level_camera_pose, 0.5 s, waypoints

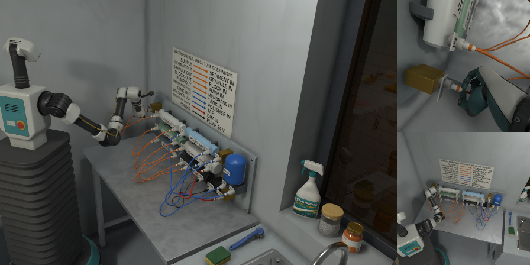R -329 906 2134, -12 43 90, 26 88 -39, 0, tips 18 37 107, 20 53 108, 6 45 63, -10 43 56, -22 42 51. Base. Camera 1970, 2 44 90, 100 -5 0
R418727784488543590526588461000t500500500i500500500m500500500r500500500l500500500 B500500500

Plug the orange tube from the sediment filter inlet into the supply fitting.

R421725785489543590526588461000t501511494i501489493l501499501
